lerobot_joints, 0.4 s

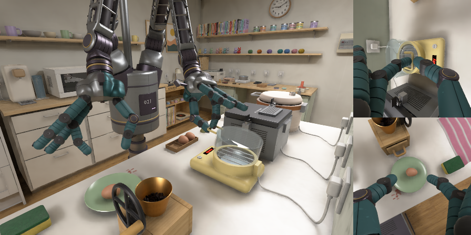R joints -18 39 -59 129 144 21 -51, 603 -535 168, 46 -28 -84, -44 -90 6, 84, tips 0 -58 232, 37 164 207, 0 55 234, -37 157 213. L joints -43 57 -25 115 -11 -27 32, 756 -186 173, 63 -38 -68, -74 -1 -68, 3, tips 0 18 232, 37 -139 226, 0 -13 234, -37 -139 226. Torso joints 219. Camera 1118 -777 436, -63 70 -33, 74 67 -1
{"right_j1.pos": -18.4, "right_j2.pos": 38.9, "right_j3.pos": -59.1, "right_j4.pos": 129.2, "right_j5.pos": 143.6, "right_j6.pos": 20.6, "right_j7.pos": -51.4, "right_grip.pos": 42, "right_thumb_x.pos": 0.0, "right_thumb_y.pos": -57.9, "right_thumb_z.pos": 231.6, "right_index_x.pos": 36.8, "right_index_y.pos": 164.0, "right_index_z.pos": 206.9, "right_middle_x.pos": 0.0, "right_middle_y.pos": 54.7, "right_middle_z.pos": 234.4, "right_ring_x.pos": -36.8, "right_ring_y.pos": 156.6, "right_ring_z.pos": 213.3, "left_j1.pos": -43.3, "left_j2.pos": 56.8, "left_j3.pos": -25.2, "left_j4.pos": 115.0, "left_j5.pos": -11.0, "left_j6.pos": -27.4, "left_j7.pos": 31.8, "left_grip.pos": 1, "left_thumb_x.pos": 0.0, "left_thumb_y.pos": 18.1, "left_thumb_z.pos": 231.9, "left_index_x.pos": 36.8, "left_index_y.pos": -138.6, "left_index_z.pos": 226.4, "left_middle_x.pos": 0.0, "left_middle_y.pos": -13.1, "left_middle_z.pos": 233.7, "left_ring_x.pos": -36.8, "left_ring_y.pos": -138.6, "left_ring_z.pos": 226.4, "t1.pos": 218.6}

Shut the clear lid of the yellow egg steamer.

{"right_j1.pos": -18.4, "right_j2.pos": 38.9, "right_j3.pos": -59.0, "right_j4.pos": 129.1, "right_j5.pos": 143.6, "right_j6.pos": 20.6, "right_j7.pos": -51.4, "right_grip.pos": 42, "right_thumb_x.pos": 0.0, "right_thumb_y.pos": -58.4, "right_thumb_z.pos": 231.6, "right_index_x.pos": 36.9, "right_index_y.pos": 164.5, "right_index_z.pos": 206.6, "right_middle_x.pos": 0.0, "right_middle_y.pos": 55.2, "right_middle_z.pos": 234.4, "right_ring_x.pos": -36.9, "right_ring_y.pos": 166.0, "right_ring_z.pos": 205.5, "left_j1.pos": -44.3, "left_j2.pos": 59.2, "left_j3.pos": -26.3, "left_j4.pos": 115.2, "left_j5.pos": -11.2, "left_j6.pos": -29.5, "left_j7.pos": 33.6, "left_grip.pos": 0, "left_thumb_x.pos": 0.0, "left_thumb_y.pos": 13.2, "left_thumb_z.pos": 230.0, "left_index_x.pos": 36.9, "left_index_y.pos": -146.5, "left_index_z.pos": 220.5, "left_middle_x.pos": 0.0, "left_middle_y.pos": -7.5, "left_middle_z.pos": 232.3, "left_ring_x.pos": -36.9, "left_ring_y.pos": -146.5, "left_ring_z.pos": 220.5, "t1.pos": 218.7}
